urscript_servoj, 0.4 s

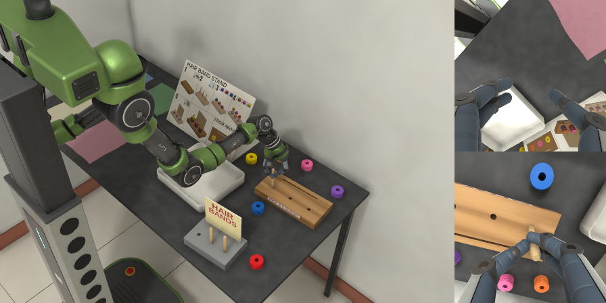R joints 3 20 73 -36 -74 -114, 617 -310 900, 0 0 -100, -43 90 0, 0, tips 0 -8 145, 12 3 146, -12 8 146. L joints -17 -20 132 -34 -91 -125, 360 201 993, 0 0 -100, 71 71 0, 50, tips 0 34 145, 12 -33 146, -12 -33 146. Torso joints 746. Base. Camera -409 -1071 2214, 52 51 -69, 70 -71 0
servoj([0.0494, 0.3421, 1.2714, -0.6301, -1.2932, -1.9854]) # right
rq_move(255) # right
set_thumb([0.000, -0.008, 0.145]) # right
set_index([0.012, 0.003, 0.146]) # right
set_middle([-0.012, 0.008, 0.146]) # right
servoj([-0.2932, -0.3486, 2.3071, -0.6007, -1.5813, -2.1844]) # left
rq_move(154) # left
set_thumb([0.000, 0.034, 0.145]) # left
set_index([0.012, -0.033, 0.146]) # left
set_middle([-0.012, -0.033, 0.146]) # left
set_torso([0.746])
set_base([0.000, 0.000, 0.0000])

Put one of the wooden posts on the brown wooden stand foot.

servoj([0.0500, 0.3406, 1.2961, -0.6258, -1.3121, -2.0000]) # right
set_thumb([0.000, -0.001, 0.142]) # right
set_index([0.012, -0.001, 0.144]) # right
set_middle([-0.012, 0.002, 0.144]) # right
